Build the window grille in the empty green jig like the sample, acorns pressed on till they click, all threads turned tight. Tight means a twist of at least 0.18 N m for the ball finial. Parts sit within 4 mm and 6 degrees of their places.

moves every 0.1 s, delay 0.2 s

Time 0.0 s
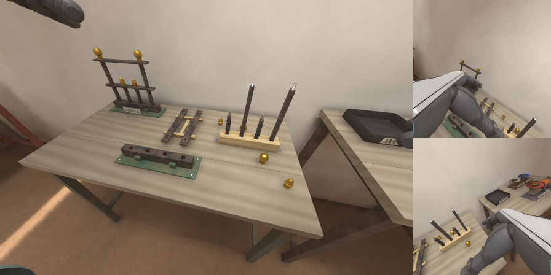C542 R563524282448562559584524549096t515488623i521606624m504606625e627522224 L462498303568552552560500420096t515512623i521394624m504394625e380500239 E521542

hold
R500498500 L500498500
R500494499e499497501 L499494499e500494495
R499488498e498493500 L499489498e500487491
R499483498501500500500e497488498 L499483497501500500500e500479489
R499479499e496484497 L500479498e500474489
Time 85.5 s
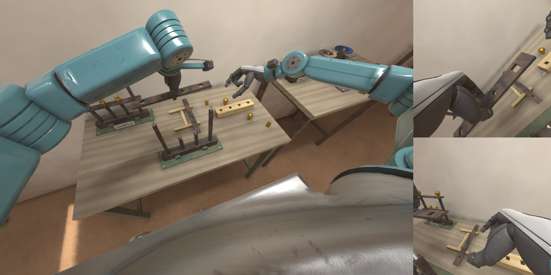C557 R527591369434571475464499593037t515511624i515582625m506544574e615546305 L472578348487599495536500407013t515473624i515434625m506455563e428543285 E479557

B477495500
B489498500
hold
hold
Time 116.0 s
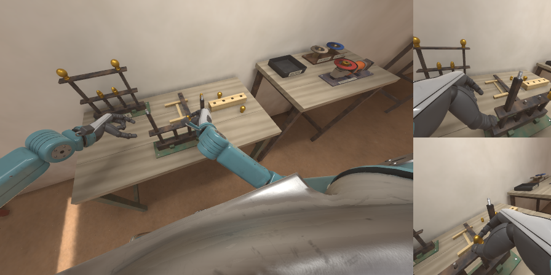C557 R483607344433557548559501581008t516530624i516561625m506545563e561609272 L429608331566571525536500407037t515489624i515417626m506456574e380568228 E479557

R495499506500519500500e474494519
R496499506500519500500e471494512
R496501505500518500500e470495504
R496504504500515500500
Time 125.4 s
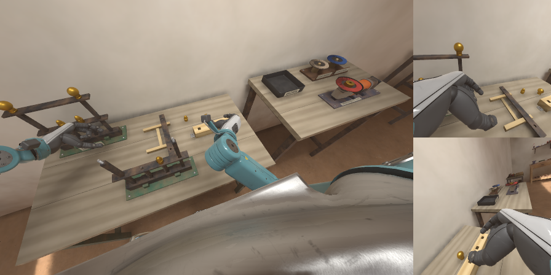C557 R514602338459556572588503547031t515515624i515578625m506543574e569610266 L401608320566571525536500407037t515489624i515417626m506456574e374559215 E479557

R490512514498493497500 L503500476497503498500
R486517520498490496500 L504499465496504498500
R482521526498487495500 L505499456496505498500
R480523529497485495500e505494524 L506500451496505497500
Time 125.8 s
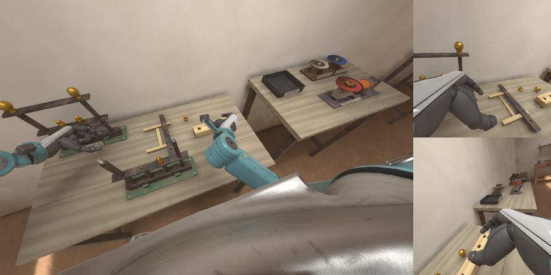C557 R511606342456559568584501554031t515515624i515578625m506543574e570609269 L402607313568570522534497406037t515489624i515417626m506456574e373556208 E479557

R479524530496484494500e504492527 L507500450
R478524531496484494500e502491526 L508500454500500499500
R478524531497484494500e500491526 L509500463503498501500
R478525530497483494500 L508501473505496502500
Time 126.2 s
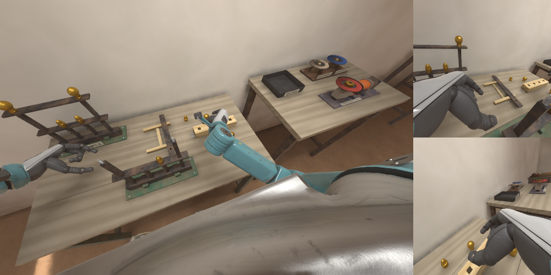C557 R502616354448565555571498570031t515515624i515578625m506543574e571606279 L405607292570569516529493405037t515489624i515417626m506456574e373544193 E479557

R478525530496483494500 L505501484504496502500
R478525530496484495500 L502501492502496502500
R478525529496484495500
R478525528496483495500
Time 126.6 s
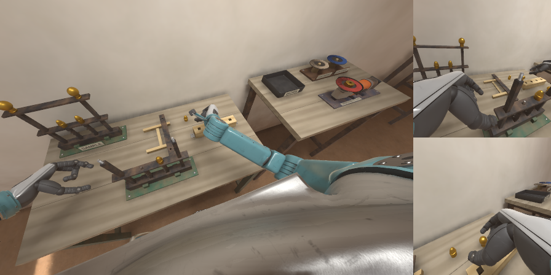C557 R492626366443572538552496585031t515515624i515578625m506543574e568602290 L408607283567570524535499406037t515489624i515417626m506456574e374536188 E479557

R478524526496483495500e485483528 L501500500501500500500
R479524524497484495500e482482527
R481522520498486495500e480483523 L500500500
R484519515498489496500
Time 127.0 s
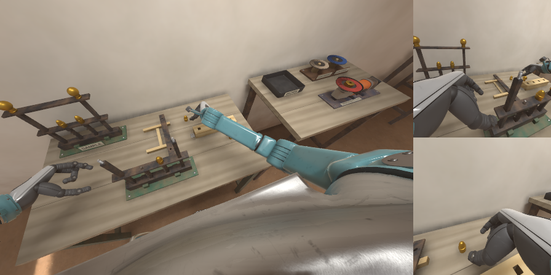C557 R483637377441578520531498595031t515515624i515578625m506543574e561596301 L408608282566571526536500407037t515489624i515417626m506456574e374536188 E479557

R489512509498492497500
R495507505499495498500
R498503502
hold
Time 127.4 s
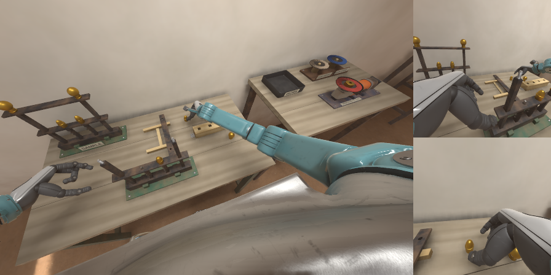C557 R477644382443582510517500599031t515515624i515578625m506543574e555591306 L408608282566571526536500407037t515489624i515417626m506456574e374536188 E479557

hold
hold
R499502500t500506500i500495500
R497504501
R494508501i500495500
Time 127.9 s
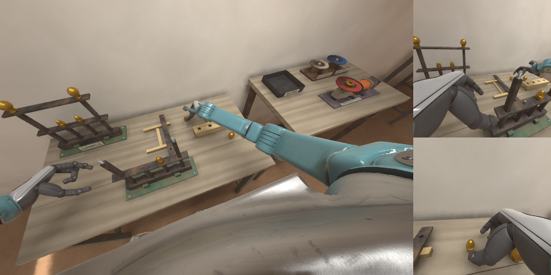C557 R477644382443582509516500599031t515515624i515578625m506543574e554591306 L408608282566571526536500407037t515489624i515417626m506456574e374536188 E479557

R492511501t500504500i500495500
R491512501t500504500i500495500
R492511502i500495500
R494509502t500504500i500495500
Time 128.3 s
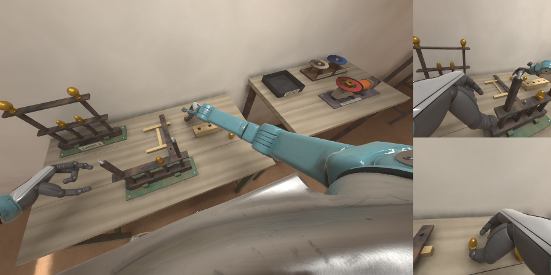C557 R474648383443582509516500599022t515521624i515572625m507543574e549591306 L408608282566571526536500407037t515489624i515417626m506456574e374536188 E479557

R496506501t500504500i500495500
Rt500504500i500495500
Rt500504500i500495500
R500500500t500504500i501495500
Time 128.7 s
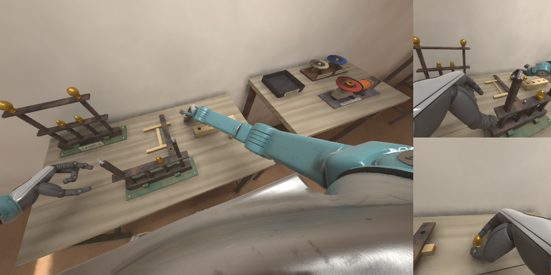C557 R472651383443582509516500599014t515525624i515566625m507543574e545590306 L408608282566571526536500407037t515489624i515417626m506456574e374536188 E479557

Rt500504500i500501500
Rt499500500i500499500
Rt500505498i501493498m500500499
Rt501509497i502489497m500500497
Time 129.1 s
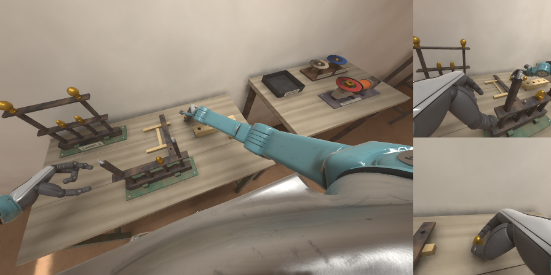C557 R472651383443582509516500599010t515529625i515564626m507543574e545590306 L408608282566571526536500407037t515489624i515417626m506456574e374536188 E479557

Rt501507498i501492498
Rt501507498m500500497
Rt501508498i501493498m500500497
Ri501492498m500500497
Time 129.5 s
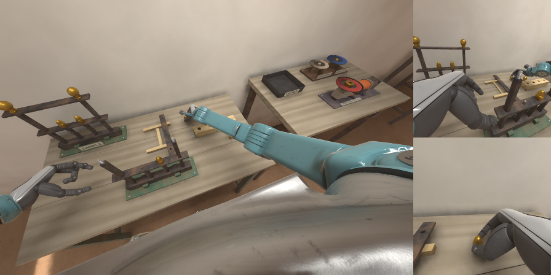C557 R472651383443582509516500599008t515529624i516561625m507543571e545590306 L408608282566571526536500407037t515489624i515417626m506456574e374536188 E479557

R500499500m500500497
R500497500m500500497
R500492499t500509498i501491497m500500497
R499484498500499500500t500510498i501490497m500500497
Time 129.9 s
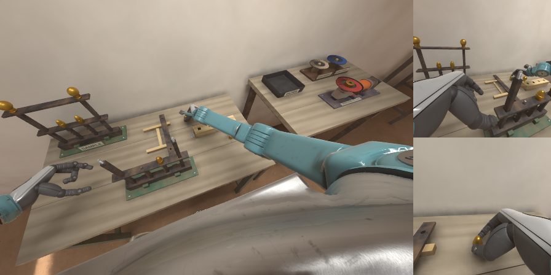C557 R472651383443582509516500599008t515529624i516561625m507544567e545590306 L408608282566570526536500407037t515489624i515417626m506456574e374536188 E479557

R497476493500497500500t501510498m500500497
R494469487500495500500t502512497i502489497m500501498
R491465478500492500500t502513497i502488496m500501498e522499504
R489463471500490500500t501514496i502486495e522497504
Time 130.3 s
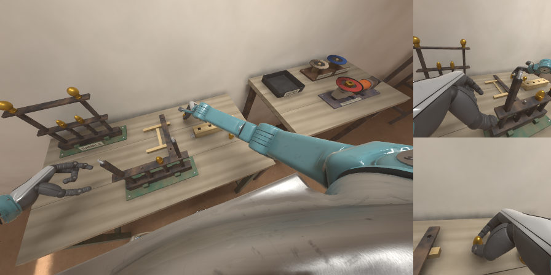C557 R471642380443582507512500599008t515530624i515561625m507544564e551591306 L408608282566570526536500407037t515489624i515417626m506456574e374536188 E479557

R487464466499490500500t501516495i502484494e518498503
R485466462499490500500i503484494e513499502
R484468461500490500500
R484469460500490501500t502516495
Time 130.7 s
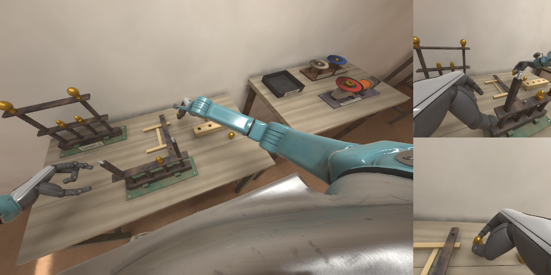C557 R465627366443582499498500600008t515530624i515561625m507545563e559590308 L408608282566570526536500407037t515489624i515417626m506456574e374536188 E479557

R484470459499490500500
R484471458499490500500
R484472458500490500500
R484474457500490500500e494497502
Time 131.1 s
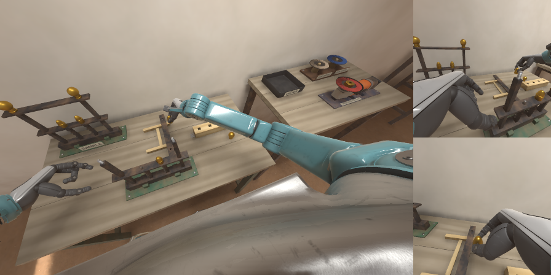C557 R459614349444582491484500599008t515530624i516561625m507545563e559590308 L408608282566570526536500407037t515489624i515417626m506456574e374536188 E479557

R484476456499491500500e491497502
R484478454499491500500e487499501
R484482453500491500500e485502498
R485487452500492500500e484503495
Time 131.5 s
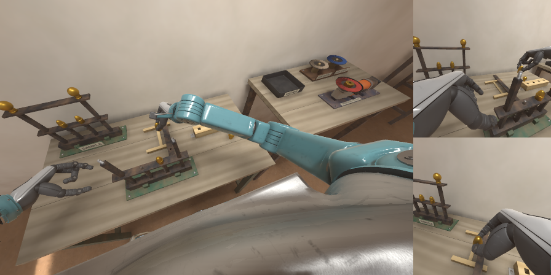C557 R453604330445582483471500596008t515530624i516561625m507545563e555590308 L408608282566570526536500407037t515489624i515417626m506456574e374536188 E479557

R485494451500492500500
R486501452499492500500
R488508457500492500500
R491514463500493500500
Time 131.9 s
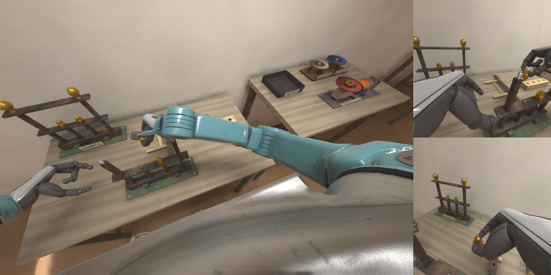C557 R447601309448582477460500592008t516530624i516561625m507545563e549592305 L408608282566571526536500407037t515489624i515417626m506456574e374536188 E479557

R493516473500494500500
R496516484499496500500
R498513492
R500509497e503502499
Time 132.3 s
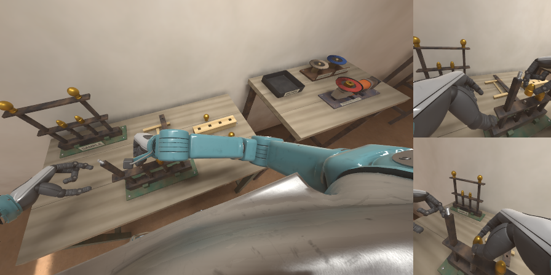C557 R444607297450582473453500588008t516530624i516561625m507545563e547596300 L408608282566570526536500407037t515489624i515417626m506456574e374536188 E479557

R500504500e502500502
hold
hold
R500500500
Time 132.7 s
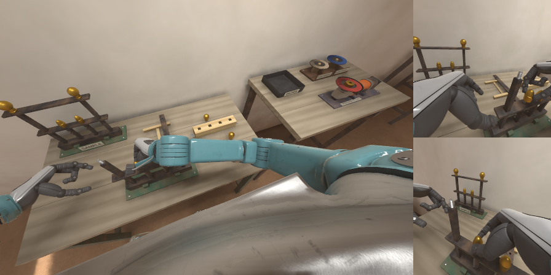C557 R443610296450582472452501588008t516530624i516561625m507545563e548596300 L408608282566571526536500407037t515489624i515417626m506456574e374536188 E479557

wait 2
R500501501
R500502501
R500503501
R500504501
R500505501
R500506501
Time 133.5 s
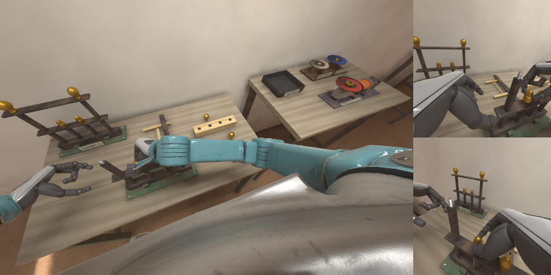C557 R443611297450582472452501588008t516530624i516561625m507545563e548596299 L408608282566571526536500407037t515489624i515417626m506456574e374536188 E479557

R500506500
R500505500
R500505500501500501500
R500505500
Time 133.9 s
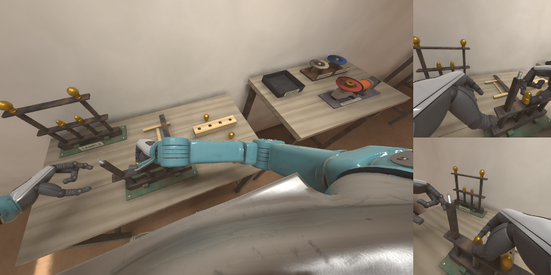C557 R443613297450582472452501588008t516530624i516561625m507545563e549597299 L408608282566571526536500407037t515489624i515417626m506456574e374536188 E479557

R501504500
R500503500
hold
R500500500
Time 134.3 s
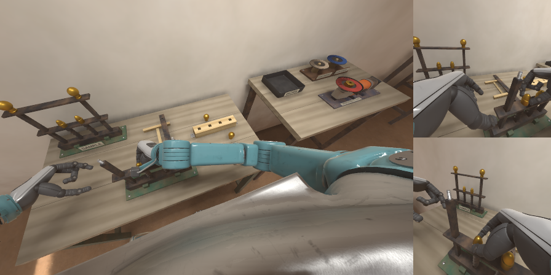C557 R443615297449582473452499588008t516530624i516560625m507545563e550597298 L408608282566571526536500407037t515489624i515417626m506456574e374536188 E479557

hold
hold
hold
hold
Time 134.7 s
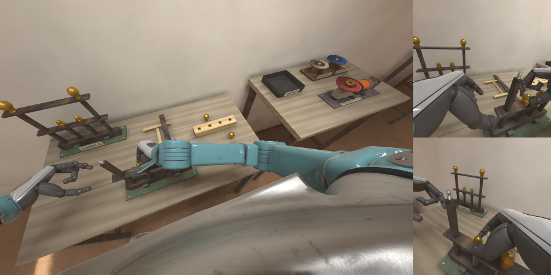C557 R443615297449582473452499588008t516530624i516560625m507545563e550597298 L408608282566570526536500407037t515489624i515417626m506456574e374536188 E479557

hold
Rt503524491i504477490
R500502500t503529488i504473487
R500504500t503530488i505472487
R500507499
R500511500i504472487
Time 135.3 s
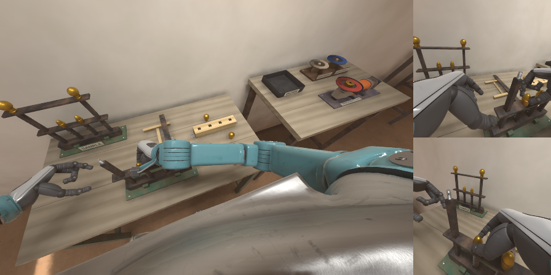C557 R443615297449582473452499588007t517531624i517560625m507545563e550598298 L408608282566571526536500407037t515489624i515417626m506456574e374536188 E479557

R500514500
R501516500
R501518500
R501518500
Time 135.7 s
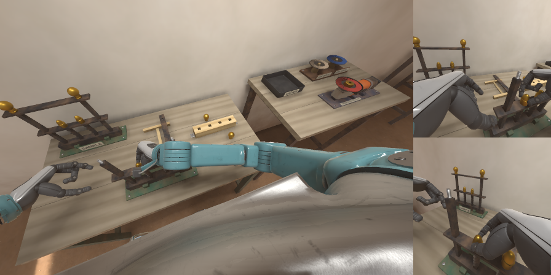C557 R443616297447581473452498588007t519531624i517560625m507545563e550598297 L408608283566571526536500407037t515489624i515417626m506456574e374536188 E479557

hold
R502513499
R502509499
R501506500
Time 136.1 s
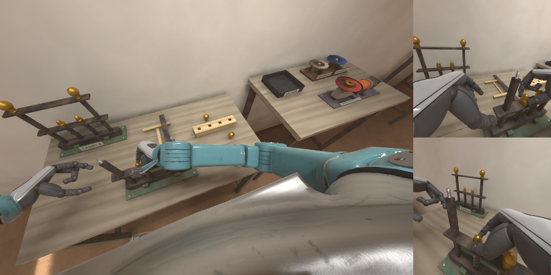C557 R443616297447581473452498588007t520531624i517560625m507545563e550598297 L408608283566571526536500407037t515489624i515417626m506456574e374536188 E479557

R500503500
R500503499
R500503499
hold
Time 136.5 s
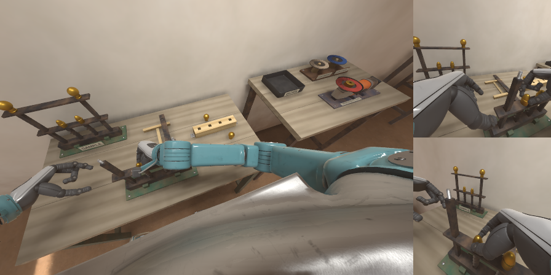C557 R443615297449582473452499588007t518531624i516560625m507545563e550598297 L408608282566571526536500407037t515489624i515417626m506456574e374536188 E479557

hold
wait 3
R501503500t500515495i502485494 L498498499499501499500
Rt501500500i500499500 L495494497498502498500
R501501501t500499500i500501500 L491485493497503498500
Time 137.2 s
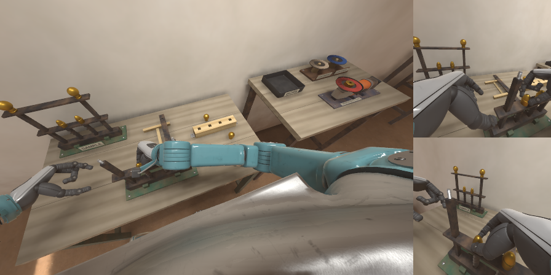C557 R443615297449582473452499588007t518531624i516560625m507545563e550598297 L408608282566570525536500407037t515489624i515417626m506456574e374536188 E479557

R502500501t500499500i500502500 L487476491497503498500
R503498501t500499500i500502500 L484465491499501499500
R503496502t500498500i500502500 L483459493501499501500e510477482
R505491504500499499500t498492500i500509500m500500503 L484459496502498502500e511482480
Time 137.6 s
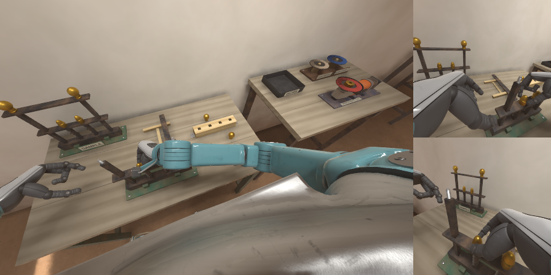C557 R444615297449582473452499588011t519528624i516562625m507545563e550598297 L404600279569569520532496405037t515489624i515417626m506456574e376528184 E479557

R507486505500497498500t498487500i500514500m500499504 L487465498502497502500e510489483
R505483510502494495500t497485500i499517500m500500506 L490476500502498501500
R502482515505489492500m499500506 L493486501
R496485521508484489500m499500506e488468532 L497494500501500500500
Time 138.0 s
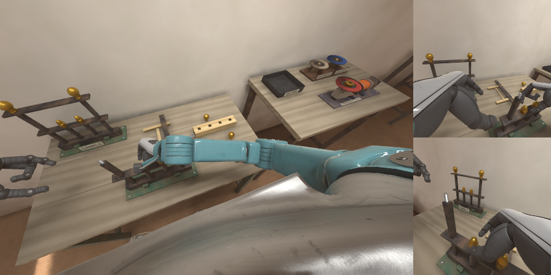C557 R446611299452583472450500587024t517519624i516573625m507544566e550595302 L398584278566571525536499407037t515489624i515417626m506456574e380522177 E479557

R492491528510480487500t499498500m500499505 L499498500
R490499533511477487500i500501500
R490508537512476488500m500500502
R492517539514476490500
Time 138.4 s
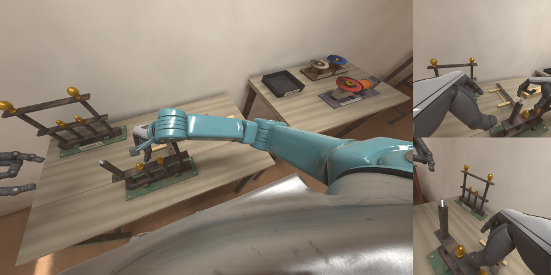C557 R445606309473593474430500572037t515511624i515581625m506543573e545581314 L396581278566571526536500407037t515489624i515417626m506456574e381522176 E479557

R494524539515476491500
R498529538516476492500
R500531537517476494500
R503532533518476496500
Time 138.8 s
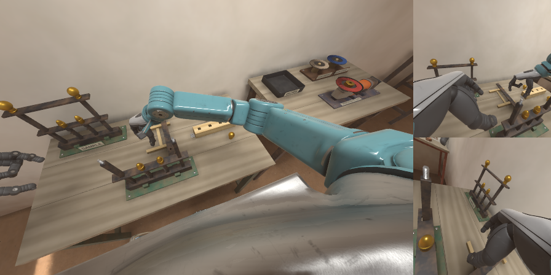C557 R443614325495599487410501544037t515511624i515582625m506544574e539572318 L396581278566571526536500407037t515489624i515417626m506456574e381522176 E479557

R505532530518476497500
R508532525519477499500
R510531521519477501500
R511531517520478502500
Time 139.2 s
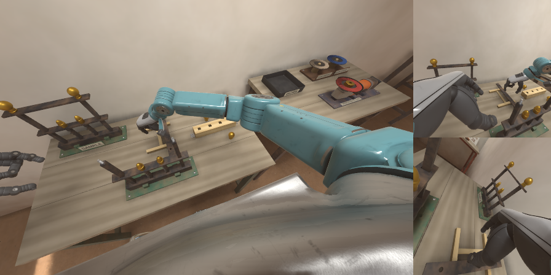C557 R444627340501599512401499510037t515511624i515582625m506544574e538572318 L396581278566571526536500407037t515489624i515417626m506456574e381522176 E479557

R510528515521479503500
R509525512519481503500
R507521510517484503500
R504515506512488502500
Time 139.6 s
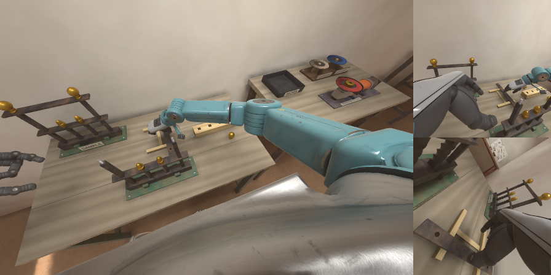C557 R448639348489592539402498479037t515511624i515582625m506544574e543576317 L396581278566571526536500407037t515489624i515417626m506456574e381522176 E479557

R503509504508493501500
hold
R501502500501499500500
hold
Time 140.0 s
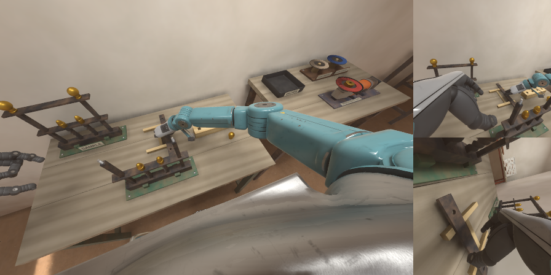C557 R449645351480584550407500464037t515511624i515582625m506544574e544577316 L396581278566570526536500407037t515489624i515417626m506456574e381522176 E479557

hold
hold
R499501502t500505500i500495500
R498504503
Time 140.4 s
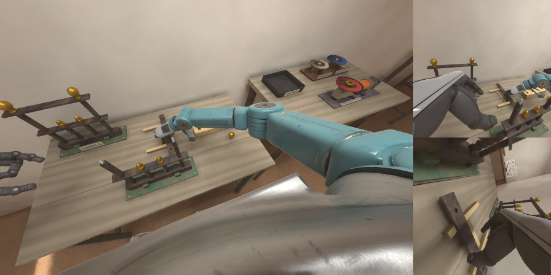C557 R449645351480584550407500464037t515511624i515582625m506544574e544577316 L396581278566570526536500407037t515489624i515417626m506456574e381522176 E479557

R497508505i500495500
R497510506t500504500i500495500
R497511508t500504500i500495500
R497511508t500504500i500495500
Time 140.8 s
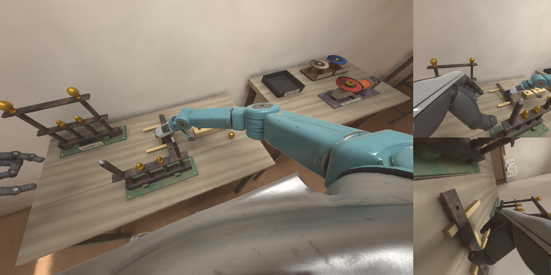C557 R449648353480584550407500464029t515516625i515576625m506544574e541578315 L396581278566571526536500407037t515489624i515417626m506456574e381522176 E479557

R497509506501500500500t500504500i500495500
R498506503t500504500i500495500
R500503502t500504500i500495500
Rt500505500i500495500
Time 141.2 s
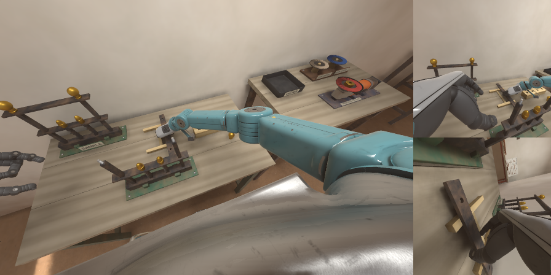C557 R447651355480584551407500464022t515520625i515571625m506544574e536579313 L396581278566571526536500407037t515489624i515417626m506456574e381522176 E479557

R500500500t500505500i500495500
Rt500505500i499500500
Rt500505500i500501500
Rt500508498i501491498m500500499
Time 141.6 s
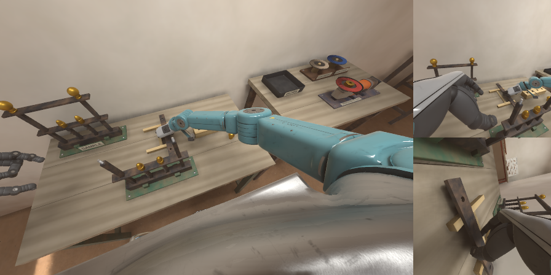C557 R447652356480584551407500464016t515525625i515567626m506544574e536579313 L396581278566571526536500407037t515489624i515417626m506456574e381522177 E479557

Rt501516496i503481495m500500497
Rt502522492i504474491
Rm500500497
Rt502524492m500500497
Rm500500497
R500499500m500500497
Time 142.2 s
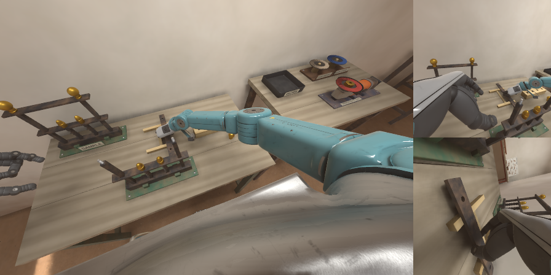C557 R447652356480584551407500464013t515527624i515566625m506544569e536579313 L396581278566570526536500407037t515489624i515417626m506456574e381522176 E479557

R500498500
R500495500m500500497
R500491500e505492507
R499484500
R500479499500499501500m500500497
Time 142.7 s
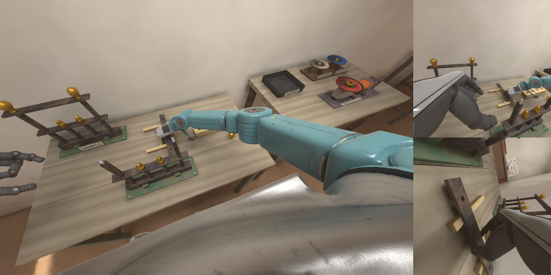C557 R448650355480584551407500464013t516527624i515566625m506544566e537578314 L396581278566570526536500407037t515489624i515417626m506456574e381522176 E479557

R501473498500496501500
R501469496500493500500
R500466494500490500500m500501499
R501465491499488500500
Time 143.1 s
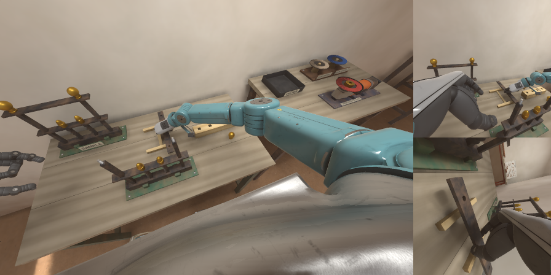C557 R448640355477584550409500459013t516527624i515565625m506544563e542573319 L396581278566570526536500407037t515489624i515417626m506456574e381522176 E479557

R502465489499486500500
R502465488500484500500
R502467487500483500500
R502468486500483500500
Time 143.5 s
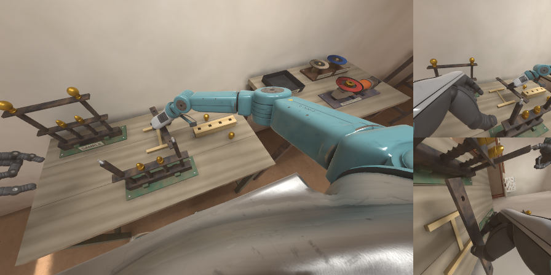C557 R448626350468584544419500442013t516527624i515565625m506545563e547568322 L396581278566570526536500407037t515489624i515417626m506456574e381522176 E479557

R502468485499484500500e503487506
R502469484499484500500e501487506
R502470484500483500500e500488505
R502471484500483500500e498489504
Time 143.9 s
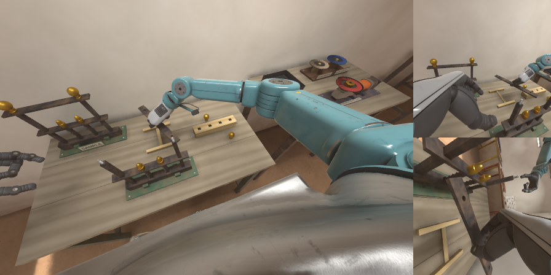C557 R448613344458584535435499424013t516527624i515565625m506545563e549563325 L396581278566570526536500407037t515489624i515417626m506456574e381522176 E479557

R501470484500483500500e496489503
R501472483500483500500e494489503
R501473483500484500500e493488503
R501473482499484500500e492488502
